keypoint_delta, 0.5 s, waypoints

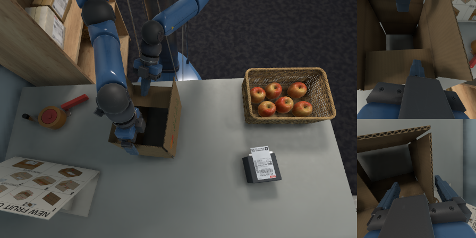R -160 628 128, 4 97 -24, -12 -23 -97, 94. L -155 671 323, -24 76 -60, -93 0 38, 0. Base. Camera 879, -3 95 30, 100 3 0

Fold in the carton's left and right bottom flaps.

R464481535542486524538512520 L500504501500502501500502501 B500500500
